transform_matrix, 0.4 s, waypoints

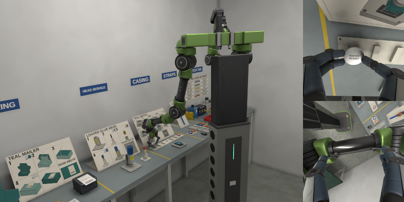R 277 -195 1652, 0 0 -100, 100 0 0, 126, tips 0 -75 146, 12 74 147, -12 74 147. L 421 405 828, 1 -2 -100, 52 -86 2, 34, tips 0 26 129, 12 -25 130, -12 -25 130. Base. Camera -1396 833 1673, 95 -22 -23, -24 -97 -6
right matrix: 0.000 1.000 -0.003 0.277 1.000 0.000 -0.001 -0.195 -0.001 -0.003 -1.000 1.652; gripper: 0.126; thumb: 0.000 -0.075 0.146; index: 0.012 0.074 0.147; middle: -0.012 0.074 0.147
left matrix: 0.857 0.515 0.013 0.421 0.516 -0.857 -0.021 0.405 0.000 0.025 -1.000 0.828; gripper: 0.034; thumb: 0.000 0.026 0.129; index: 0.012 -0.025 0.130; middle: -0.012 -0.025 0.130
base: 0.000 0.000 0.000

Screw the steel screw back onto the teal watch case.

right matrix: 0.000 1.000 -0.003 0.276 1.000 0.000 -0.001 -0.196 -0.001 -0.003 -1.000 1.652
left matrix: 0.824 0.566 0.015 0.411 0.566 -0.824 -0.021 0.324 0.000 0.026 -1.000 0.849; gripper: 0.019; thumb: 0.000 0.019 0.126; index: 0.012 -0.020 0.129; middle: -0.012 -0.020 0.129
